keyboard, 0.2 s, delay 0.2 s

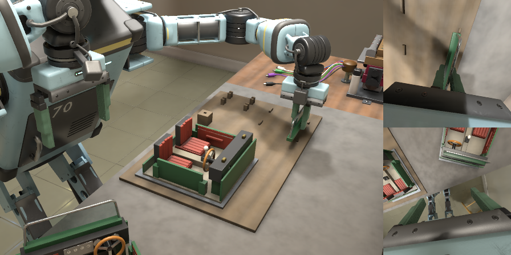R -190 372 624, 0 100 0, -62 0 -78, 110. L 306 559 976, 1 100 -1, 87 -1 -49, 14. Base. Camera 609, 1 51 86, 100 -2 0

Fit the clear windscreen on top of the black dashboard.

L> a33 r17 s35 x14
